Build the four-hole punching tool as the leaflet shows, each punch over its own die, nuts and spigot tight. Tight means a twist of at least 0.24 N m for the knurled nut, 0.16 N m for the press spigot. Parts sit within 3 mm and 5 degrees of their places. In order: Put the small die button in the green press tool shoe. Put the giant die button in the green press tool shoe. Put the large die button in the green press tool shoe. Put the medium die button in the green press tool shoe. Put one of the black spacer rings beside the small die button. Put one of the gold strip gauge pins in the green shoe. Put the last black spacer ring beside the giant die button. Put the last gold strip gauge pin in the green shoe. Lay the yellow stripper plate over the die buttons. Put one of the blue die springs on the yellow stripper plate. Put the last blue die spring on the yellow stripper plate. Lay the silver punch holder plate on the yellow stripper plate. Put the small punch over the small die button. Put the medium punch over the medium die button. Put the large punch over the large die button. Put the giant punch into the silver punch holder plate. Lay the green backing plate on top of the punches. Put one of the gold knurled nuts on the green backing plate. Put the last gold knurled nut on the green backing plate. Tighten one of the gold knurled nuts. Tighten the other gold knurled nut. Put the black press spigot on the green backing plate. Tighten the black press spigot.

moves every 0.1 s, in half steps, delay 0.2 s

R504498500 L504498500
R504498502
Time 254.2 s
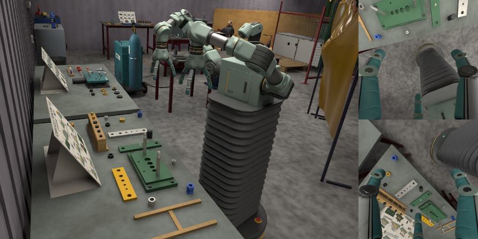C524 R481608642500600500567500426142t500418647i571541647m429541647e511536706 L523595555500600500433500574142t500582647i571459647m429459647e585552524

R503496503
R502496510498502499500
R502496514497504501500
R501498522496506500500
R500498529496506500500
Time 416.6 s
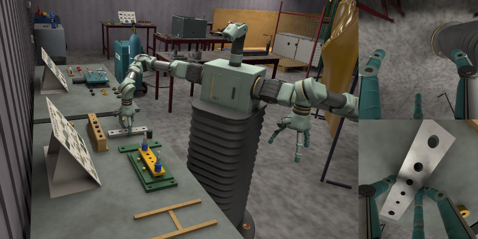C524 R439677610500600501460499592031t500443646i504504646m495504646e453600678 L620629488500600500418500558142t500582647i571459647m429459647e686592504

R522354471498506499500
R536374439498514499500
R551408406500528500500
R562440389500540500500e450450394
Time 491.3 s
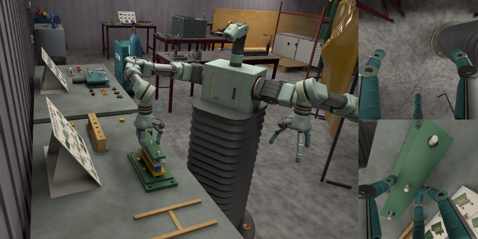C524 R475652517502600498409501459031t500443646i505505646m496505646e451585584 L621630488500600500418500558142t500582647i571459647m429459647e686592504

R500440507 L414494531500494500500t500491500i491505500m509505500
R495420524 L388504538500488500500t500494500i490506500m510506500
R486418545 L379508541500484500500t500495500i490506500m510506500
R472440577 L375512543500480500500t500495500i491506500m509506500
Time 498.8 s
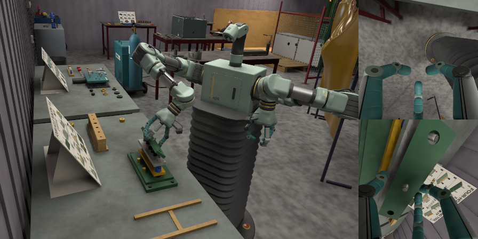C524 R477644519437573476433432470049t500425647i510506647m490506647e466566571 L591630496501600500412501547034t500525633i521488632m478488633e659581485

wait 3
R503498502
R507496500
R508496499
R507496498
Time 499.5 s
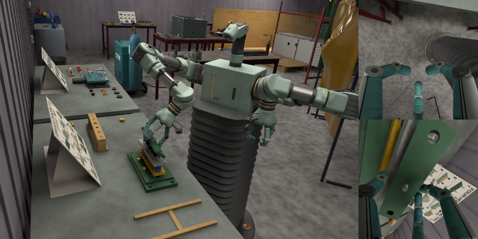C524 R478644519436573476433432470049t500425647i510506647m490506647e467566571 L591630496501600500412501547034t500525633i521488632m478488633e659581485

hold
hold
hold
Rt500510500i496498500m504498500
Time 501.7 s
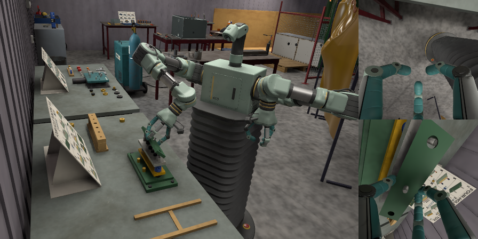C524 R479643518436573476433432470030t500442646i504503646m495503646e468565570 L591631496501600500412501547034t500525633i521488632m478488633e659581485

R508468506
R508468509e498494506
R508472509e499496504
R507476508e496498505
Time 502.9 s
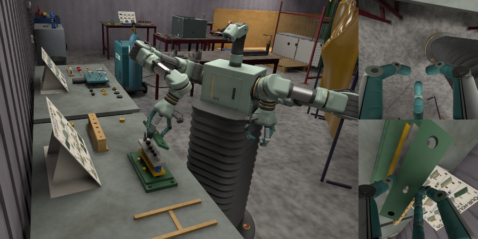C524 R480636519457589483419454464030t500442646i504504646m495503646e460565580 L591630496501600500412501547034t500525633i521488632m478488633e659581485

R496488502516498459500
R496492502516498459500
R497496500513500462500
R497498500513500467500
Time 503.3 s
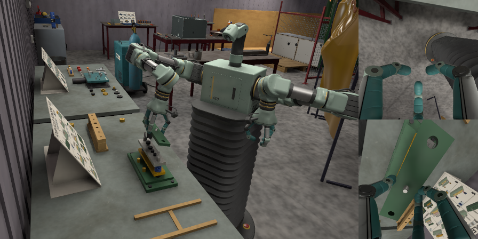C524 R480635519480598492411478460030t500442646i504504646m495504646e456570584 L591630496501600500412501547034t500525633i521488632m478488633e660581485

R499498502510500473500
R499496504508498479500
hold
R502492504502500494500
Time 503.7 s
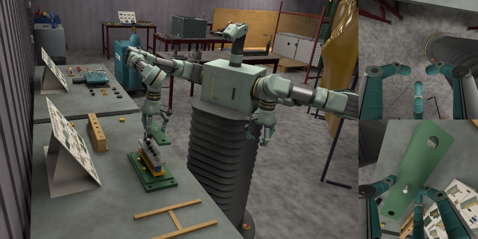C524 R479637518497600499409497459031t500443646i504504646m495504646e454573584 L591630496501600500412501547034t500525633i521488632m478488633e660581485

hold
R502492504
R502492504500500497500
hold
L499496504
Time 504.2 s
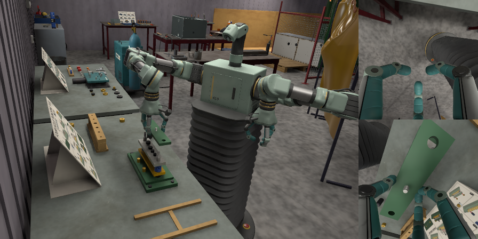C524 R480637518499600500409499458031t500443646i504504646m495504646e454574584 L591630496501600500412501547034t500525633i521488632m478488633e660581485

R497492510501500498500 L487494508
R493492520 L469490511
R486492535 L438488519500498500500
R481494548 L411486525500492500500
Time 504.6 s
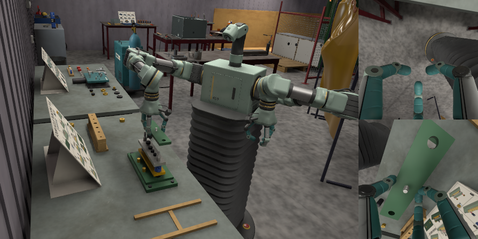C524 R480637519500600500409499458031t500443646i504504646m495504646e453574586 L590630497501600500412501547034t500525633i521488632m478488633e657580484

R473494565 L387486533500486500500
R468492576 L378486536500482500500
R463492585 L377486537499476502500
R460494590 L379486537499472502500
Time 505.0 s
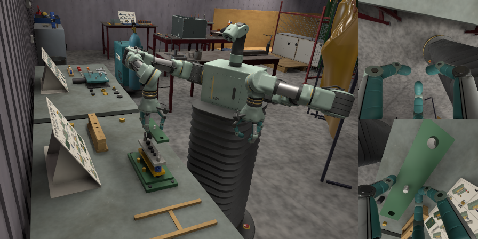C524 R476637527499600500409499458031t500443646i504504646m495504646e449574595 L574628501501600500409501542034t500525633i521488632m478488633e636576478

R460496590 L380484540499466502500
R464496588 L377482543499464502500
R465496583502500497500 L376480544499462502500
R464494581 L376480544499460502500
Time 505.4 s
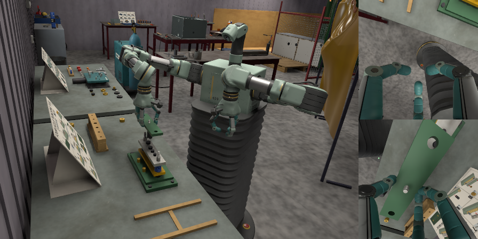C524 R468638543500600499409499458031t500443646i504504646m495504646e444575611 L552626507501600500403501525034t500525633i521488632m478488633e611574478

R463494582 L377482540500460503500
R463494585 L377486537500460503500
R462494587 L377488537500460503500
R465496586 L378490538499462502500
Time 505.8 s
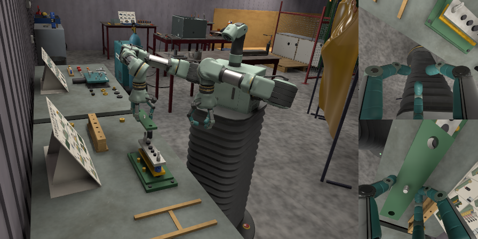C524 R461639557501600500409500458031t500443646i504504646m495504646e441578628 L529623514501600500400501500034t500525633i521488632m478488633e588572484

R467494583 L374490538499464502500
R468492579 L372488536499466502500
R473492570 L375486536500468503500
R477494560 L383488539500472503500
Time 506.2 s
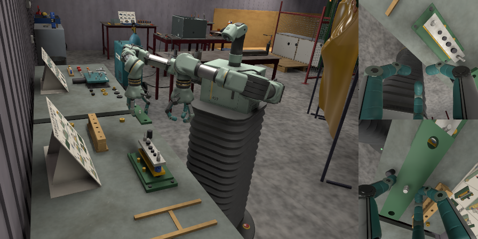C524 R454639573501600500409500458031t500443646i504504646m495504646e442581644 L505622521502600500403502477034t500525633i521488632m478488633e567571496

R485494546 L389508537498478503500
R490494533 L399534531498484503500
L430574517
R501490506 L464602505
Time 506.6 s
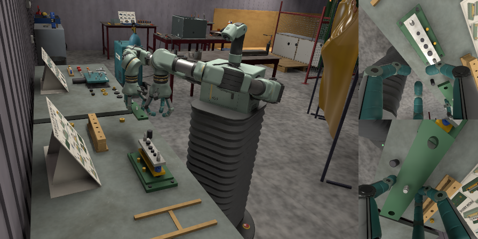C524 R449640583501600500409500458031t500443646i504504646m495504646e444584654 L483622528501600500408501461034t500525633i521488632m478488633e550572512

L492618497e484590491
L505612496
L507590500
L505564504
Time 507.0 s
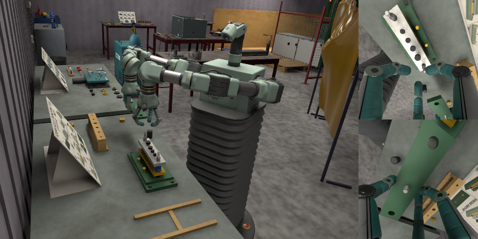C524 R449640584501600500409500458031t500443646i504504646m495504646e444584654 L476640529501600500409501459034t500525633i521488632m478488633e545585513

R503492502501500498500 L504536505
R503492502
hold
hold
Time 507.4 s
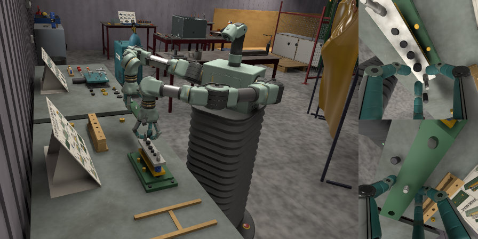C524 R449640584501600500409501458031t500443646i504504646m495504646e444584654 L476651529500600500409500459034t500525633i521488632m478488633e545591512

hold
hold
R504490501 L506496499
R507490500 L508496499
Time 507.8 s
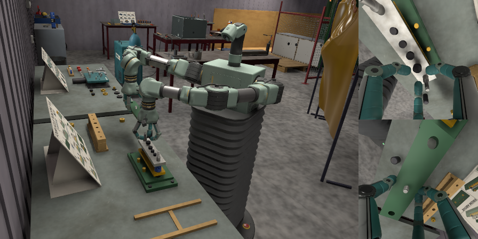C524 R449640584501600500409501458031t500443646i504504646m495504646e444584654 L476651529500600500409500459034t500525633i521488632m478488633e545591512

R508488499 L511496498
hold
hold
hold
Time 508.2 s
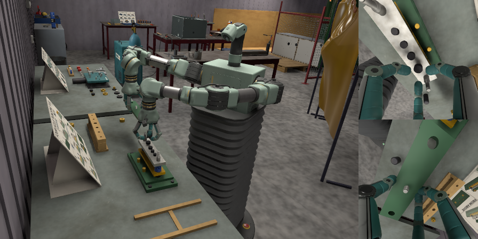C524 R449640584501600500409501458031t500443646i504504646m495504646e444584654 L477651529500600500409500459034t500525633i521488632m478488633e546591511

hold
L504504501500498500500
L506512502
L505522504
L504526505
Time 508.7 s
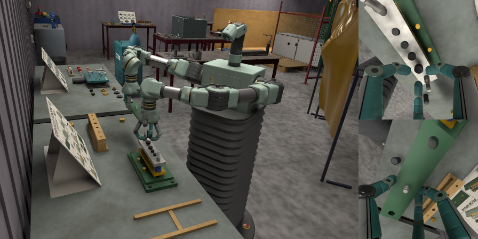C524 R449640584501600500409501458031t500443646i504504646m495504646e444584654 L477652529500600500409500458034t500525633i521488632m478488633e546592511

L502526504
L503522502
hold
L504504501
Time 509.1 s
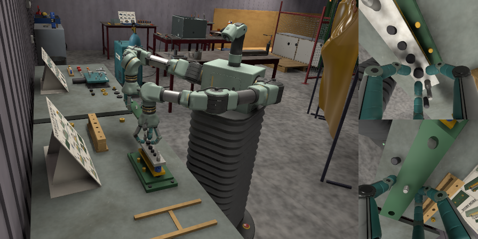C524 R449640584501600500409501458031t500443646i504504646m495504646e444584654 L477657529500600500409500458034t500525633i521488632m478488633e545595511

hold
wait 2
Lt500495500i496502501m505502500
hold
Lt500495500i496502500m505502500
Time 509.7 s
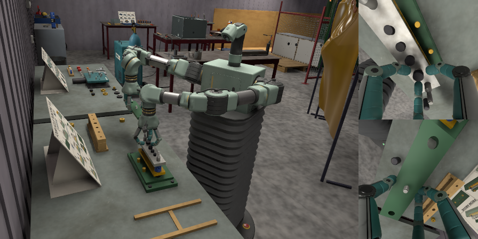C524 R449640584501600500409501458031t500443646i504504646m495504646e444584654 L477658529500600500409500458032t500524633i521488633m479488633e545596511

Lt500496500i495503500m505503500
Lt500497500i495503500m504503500
Lt500497500i495503500m505503500
Li499500499m500500499
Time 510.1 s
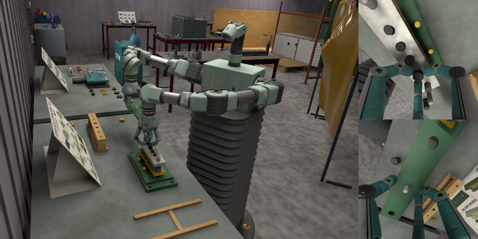C524 R449640584501600500409501458031t500443646i504504646m495504646e444584654 L477658529500600500409500458020t500518633i516491633m485491633e545596511

Lt500499498i497502497m504502497
Lt500497497i493504495m507504495
Lt500495496i491505494m509505494
hold
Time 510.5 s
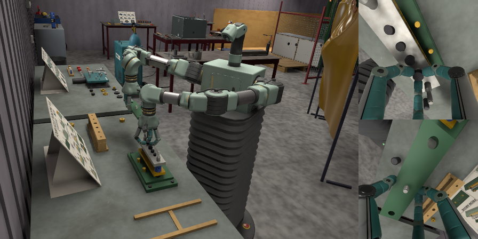C524 R449640584501600500409501458031t500443646i504504646m495504646e444584654 L477658529500600500409500458018t500518632i515492632m486492632e545596511

hold
Li493504495
hold
hold
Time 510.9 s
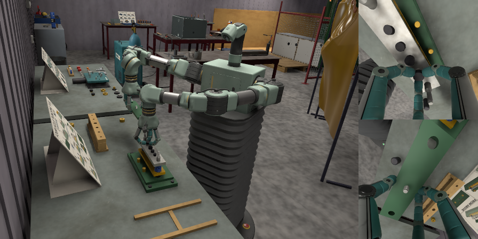C524 R449640584501600500409501458031t500443646i504504646m495504646e444584654 L477658529500600500409500458017t500517632i514492632m486493632e545596511

hold
L503498502
hold
hold
L503498502
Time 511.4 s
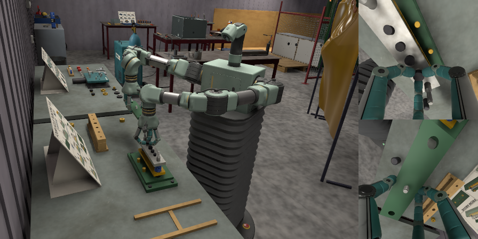C524 R449640584501600500409501458031t500443646i504504646m495504646e444584654 L476658529500600500409500458017t500517632i514492632m486493632e545596511

L503500502
hold
L504500501
hold
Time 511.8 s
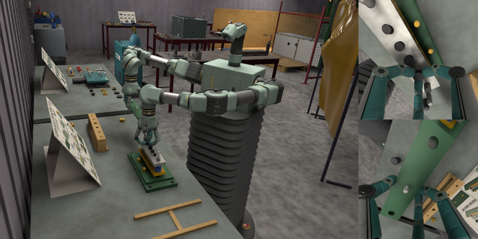C524 R449640584501600500409501458031t500443646i504504646m495504646e444584654 L476659530500600500409500458017t500517632i514492632m486493632e545596512

L506498499
L506498499
L504498501
L504498501
L506498502
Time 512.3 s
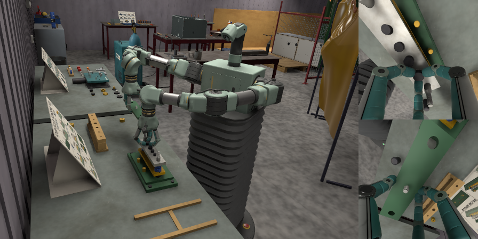C524 R449640584501600500409501458031t500443646i504504646m495504646e444584654 L476659529500600500409500458017t500517632i514492632m486493632e545597512

L506500502
hold
L504498501
hold
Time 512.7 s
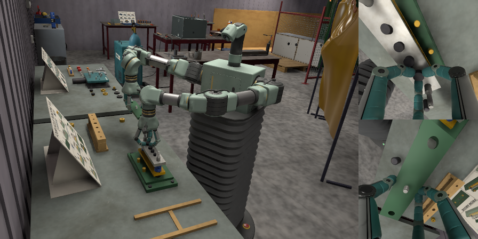C524 R449640584501600500409501458031t500443646i504504646m495504646e444584654 L476660530500600500409500458017t500517632i514492632m486493632e545597511

hold
L503496502502502501500t500497499i497502499m504502498
L503496502502504501500t500500501i499500500m501500500
L504496501500506500500t500502500i501499500m499499500
L504496501500506500500t500503499i502499499m498499499
L504496501500506500500t500503499i503499499m497499499
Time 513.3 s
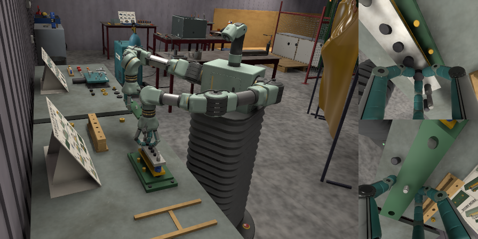C524 R449640584501600500409501458031t500443646i504504646m495504646e444584654 L476660530500600501409500460018t500518633i515492633m485492633e545597511

L506494502500506500500
L507482500i502499500
L514468498
L540458487m499499500
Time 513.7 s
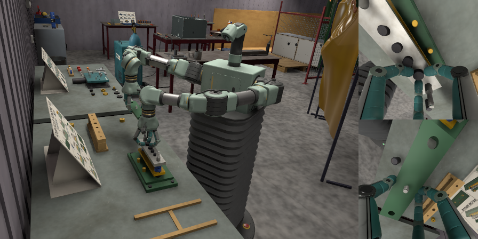C524 R449640584501600500409501458031t500443646i504504646m495504646e444584654 L476660530500600500407501463024t500521632i517491632m483491632e545597512

R506490499 L571458479
R509482492 L603462470i501499501
R515474476 L620468468
R525474446 L628472466500498500500m500499501
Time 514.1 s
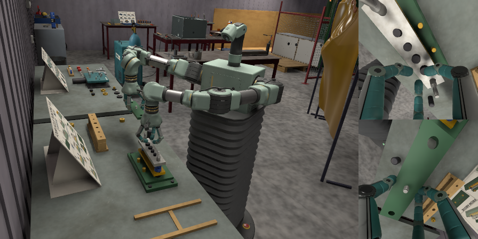C524 R449640584501600500409501458031t500443646i504504646m495504646e444584653 L484653527500600500407500463026t500521632i518490632m482490632e553592502

R535482417 L631472466
R544492393 L629472465e599492435
R549496379 L628474464501498498500
R550496377 L628476464
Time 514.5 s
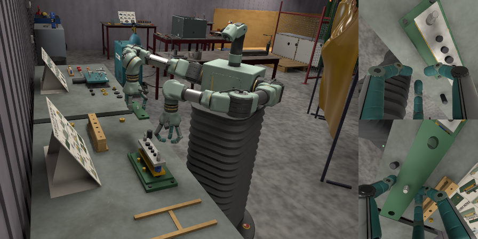C524 R453637573501600500409501458031t500443646i504504646m495504646e442579640 L506648521499600500407499463027t500521632i519489633m481489633e572589488

R552492379 L630476468501498498500
R550492380 L627476471
R552490379497498500500 L623478473501498498500
R552494379 L621478469
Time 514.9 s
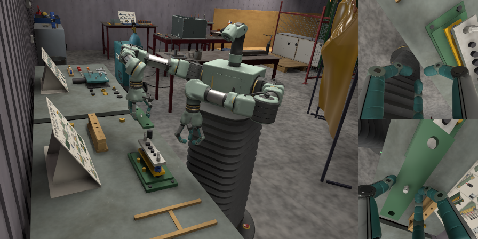C524 R461638551501600501409501458031t500443646i504504646m495504646e443577616 L528645514499600500408500462027t500521632i519489633m481489633e592587479

R553494377 L624478466501498498500
R551498383500500500500 L625478464
R547500395 L627480465500498500500
R537508425 L625478467
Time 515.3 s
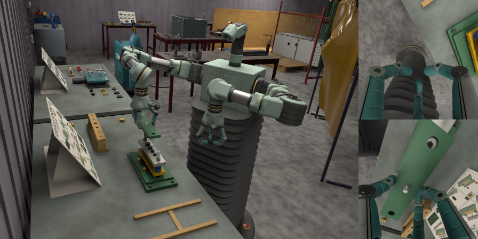C524 R470639529500600500409500458031t500443646i504504646m495504646e449576593 L549641508500600501408500461027t500521632i519489633m481489633e615585475

R524512455 L624474466
R512508484 L624470468500498497500
L625470471
L626472472
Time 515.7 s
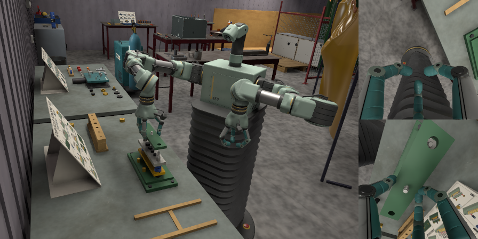C524 R476641516500600501409500458031t500443646i504504646m495504646e454577583 L569638502499600501408499460027t500521632i519489633m481489633e634584477

L626476472500498500500
R500492503 L626480470
L623482470
L618480474
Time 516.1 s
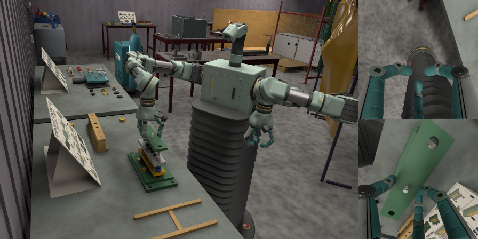C524 R476642515499600500409500458031t500443646i504504646m495504646e454578582 L594633495499600501409500459027t500521632i519489633m481489633e667586489

L608478479
L585480487
L559486492
L531492496
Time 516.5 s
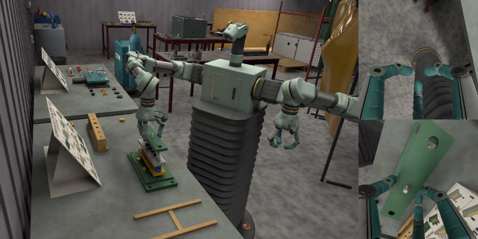C524 R476642515499600500409499458031t500443646i504504646m495504646e454578582 L615630490499600501409499458027t500521632i519489633m481489633e684591501

hold
hold
L500498503
hold
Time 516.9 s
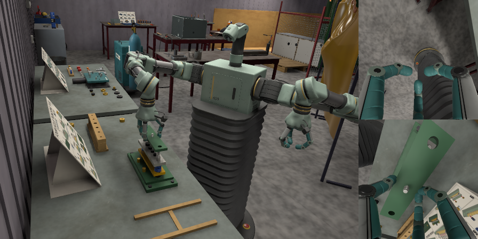C524 R476642515499600500409499458031t500443646i504504646m495504646e454578582 L620629489499600501409500458027t500521632i519489633m481489633e686592504

hold
hold
R501490506 L498496506
R497490508 L495496506
hold
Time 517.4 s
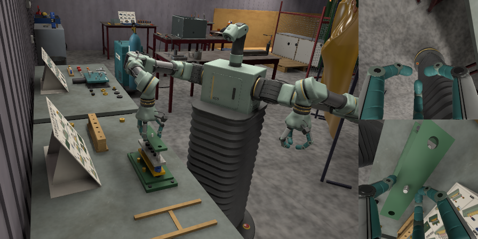C524 R476642515499600500409499458031t500443646i504504646m495504646e454578582 L621629489500600501409500458027t500521632i519489633m481489633e686592504

hold
hold
hold
R501500506 L502498504500498500500
